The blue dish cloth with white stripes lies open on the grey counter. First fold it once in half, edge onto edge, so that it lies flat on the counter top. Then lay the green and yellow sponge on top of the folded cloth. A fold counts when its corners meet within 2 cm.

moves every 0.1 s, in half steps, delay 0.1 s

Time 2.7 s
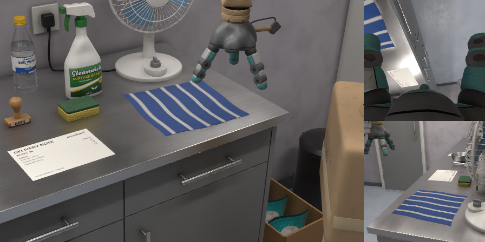C529 R533639559500600500485500401133t500420620i570540620m430540620e623531565

hold
R503504513500506500500t500504500i497498500m503498500
R505510532500516500500t500507500i494496500m506496500
R508514549500526500500t500510500i491495500m509495500
R508516559500532500500t500511499i491495499m509495499
R509518564500532500500t500511499i491495499m509495499
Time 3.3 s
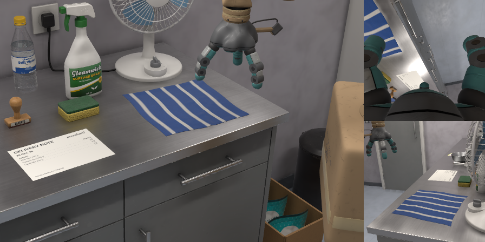C529 R534642567500600500472500404122t500428620i562536620m438536620e622531565

R508518562500532500500t500511499i491495499m509495499
R508516559502530499500t500511500i491495500m509495500
R509516557502530499500t500511500i490494500m510494500
R508516555500528500500t500511500i490494500m510494500
R508516552501528502500t500512500i490494500m510494500
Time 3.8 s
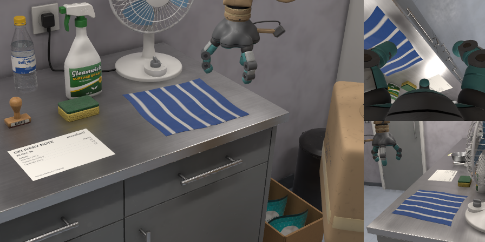C529 R537647584500600499444499417088t500446619i547527620m453527620e619532568

R508514549503526500500t500512500i490494500m510494500
R507514548502524499500t500512500i490494500m510494500
R506514546500524500500t500512500i490494500m510494500
R507512545500524500500t500512500i489494500m511494500
R508512542502522499500t500512500i489494500m511494500
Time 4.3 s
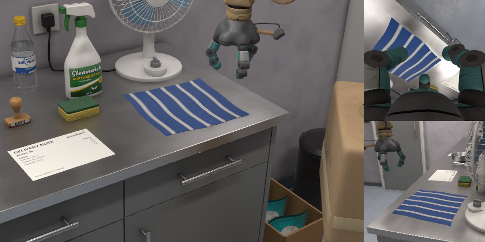C529 R539650595499600500428499431059t500462620i535520620m465520620e616533571

R505512539502520499500t500512500i489494500m511494500
R504514535500518500500t500505500i489494500m511494500
R505516532500518500500t500505500i495497500m505497500
R505518529500516500500t500503500i495497499m505497499
R503520526500514500500t500504499i496498498m504498498
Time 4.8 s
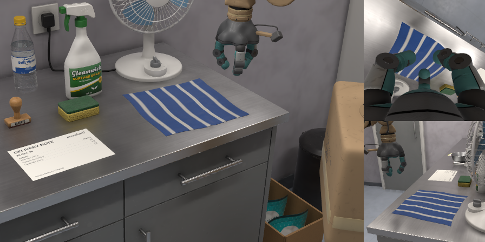C529 R540654605500600500417500445032t500474620i523513620m477513620e612534574

R503520523500510500500t500502500i497499500m503499500
R503518520t500502499i497498498m503498498
R504518518t500504498i494497497m506497497
R503518513t500499500i500500501m500500501
R501516512t500499501i501501501m499501501
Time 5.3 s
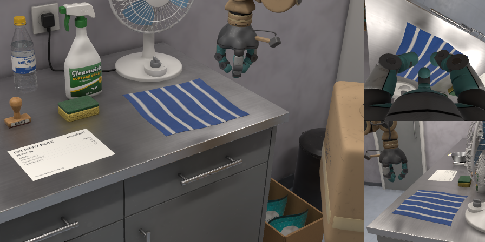C529 R541660610500600499414500450021t500479618i518510618m482510618e607536578

R503514510
R502514509
R501512507
R501508504
hold
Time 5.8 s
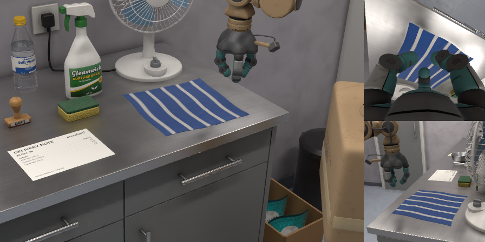C529 R541663613500600500414500450025t500477620i520512619m480512619e603537581

hold
hold
R500506500
R500518500e498518501
R500534500e500536500
R500548500e500548500
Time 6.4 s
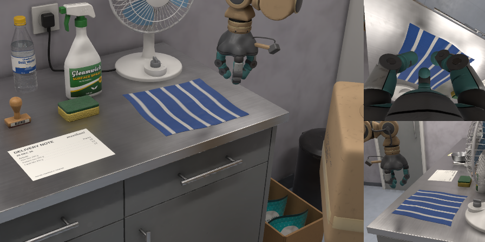C529 R542665613500600500414500450026t500477620i520512619m480512619e602539582

R500550500e494548502
R500548500e496546501
R500538500e505540496
R500520500e511528494
Re509512495
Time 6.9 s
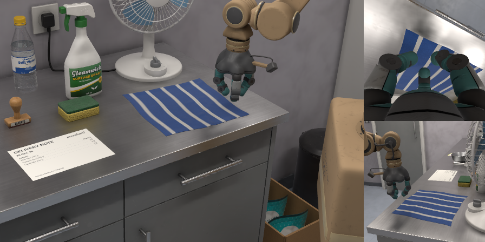C529 R541678613500600500414500450026t500477620i520512619m480512619e601551582

hold
hold
R500502500
Rt500498500i498499500m502499500
Rt500495500i497498500m503498500
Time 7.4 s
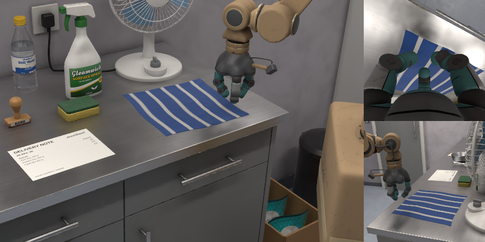C529 R541679613500600500414500450026t500477620i520512619m480512619e603553581

hold
Rt500496499
Rt500496499i497498500m503498500
Rt500496499
Rt500495499i497498499m503498499
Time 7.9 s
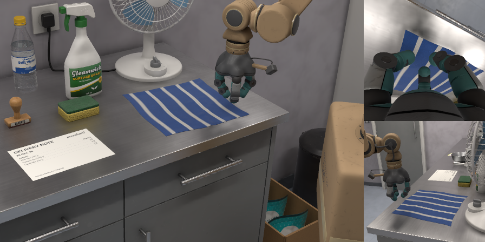C529 R541679613500600500414500450025t500471619i517510620m483510620e602553581

Rt500493500i497498499m503498499
Rt500493500
Rt500492501i497498499m503498499
Rt500491501
Rt500492501i497498499m503498499
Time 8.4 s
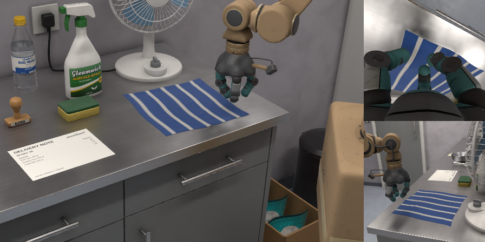C529 R541679613500600500414500450025t500462619i514508619m486508619e602553581

hold
Ri497498499m503498499
R502510499500498500500
R502524499501496502500i497498499m503498499
R500538500501492502500
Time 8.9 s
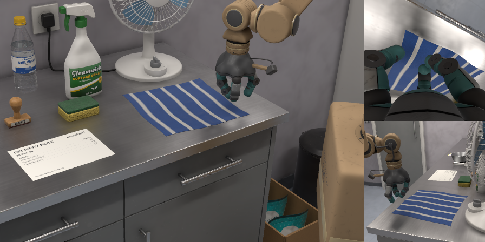C529 R542679613500600500414500449025t500455620i510506618m490506618e602553582

R500546500500490500500i497498499m503498499
R500544500500490500500
R502536499
R502522499
hold
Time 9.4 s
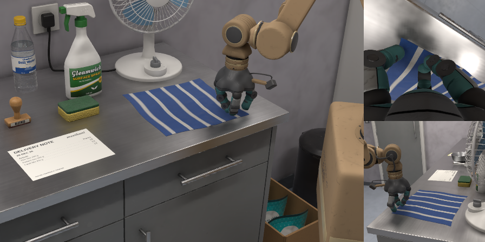C529 R542690613499600500418499443023t500455620i509505618m491505619e593558586

hold
hold
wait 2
R500502500
R500504500
R500504500
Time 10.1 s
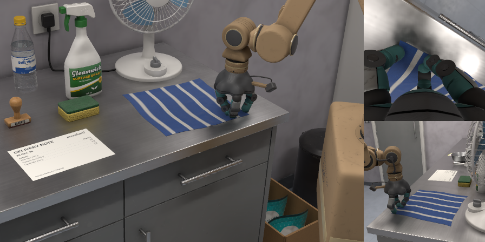C529 R542691613499600500418499443023t500455620i509505619m491505619e592559587

hold
hold
R500504500
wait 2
Rt500502500i505503504m495503504
Rt500505500i503502502m497502502
Rm498501502
Rt500505500
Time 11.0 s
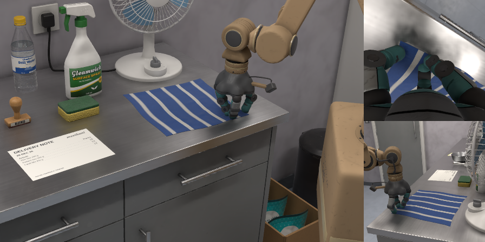C529 R542692613500600501418500443023t500456619i509505619m490506620e591559587

Rt500504500
R500502500t500504500i502501502
Rt500504500i506503503m494503503
R500504500t500504500
Rt500504500
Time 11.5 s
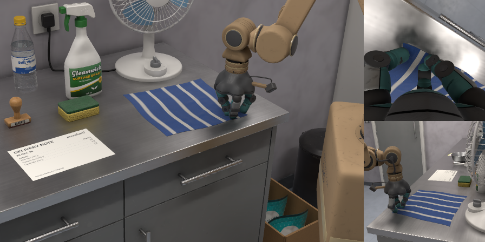C529 R542691613499600500418500443019t500463619i509505620m490506620e591559587

Rt500504500
Rt500504500
Rt500504500
Rt500504500
R499502498t500504500
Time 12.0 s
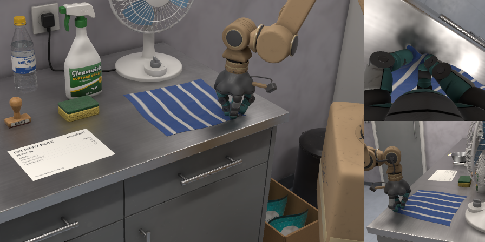C529 R542691613499600500418499443015t500469619i509505620m490506620e591559587

Rt500504500
Rt500504501
R500504500t500504500
Rt500505500
Rt500505500
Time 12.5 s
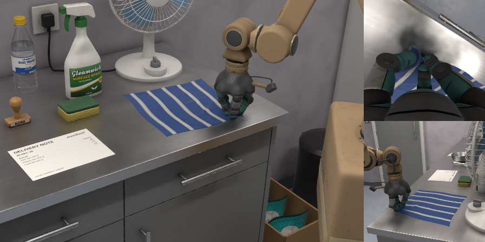C529 R542691613499600500418499443011t500475619i510506620m490506620e591559587

R498502501t500505500
Rt500505500
R500504500t500505500
Rt500505500
Rt500505500
